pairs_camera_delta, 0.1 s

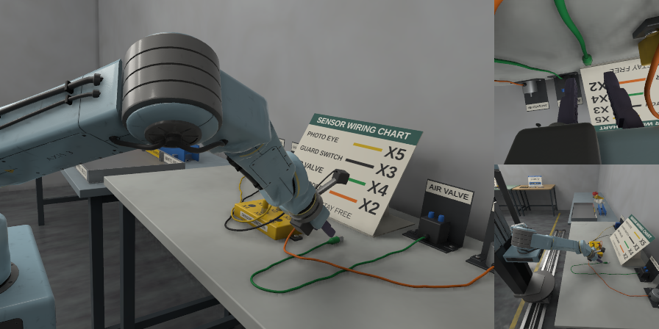R 168 138 790, 56 58 59, -59 -22 78, 31. Base. Camera 351, 7 -97 -23

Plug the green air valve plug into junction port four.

position x=+2 y=+2 z=+4 rotation rx=+0.0 ry=-0.3 rz=-0.1 | base forward=+0 left=+0 turn_left=+0.0
